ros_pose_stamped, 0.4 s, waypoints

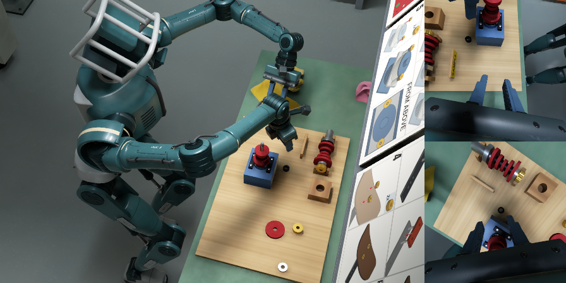R 549 -28 1013, 16 13 -98, 61 -79 -1, 45. L 502 138 1003, -17 -52 -84, -95 32 0, 31. Base. Camera 558 -1147 2521, -13 58 -80, 99 16 -4
right_pose: {position: {x: 0.5489, y: -0.0276, z: 1.0130}, orientation: {x: -0.941, y: -0.321, z: -0.099, w: 0.037}}
right_gripper: {position: 0.0452}
left_pose: {position: {x: 0.5023, y: 0.1381, z: 1.0033}, orientation: {x: 0.559, y: -0.779, z: 0.167, w: 0.231}}
left_gripper: {position: 0.0307}
base: {forward: 0.0000, left: 0.0000, turn_left: 0.000}

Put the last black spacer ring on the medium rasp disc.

right_pose: {position: {x: 0.5660, y: -0.0348, z: 0.9182}, orientation: {x: -0.981, y: -0.194, z: 0.001, w: -0.004}}
left_pose: {position: {x: 0.5021, y: 0.1381, z: 1.0036}, orientation: {x: 0.559, y: -0.779, z: 0.166, w: 0.231}}
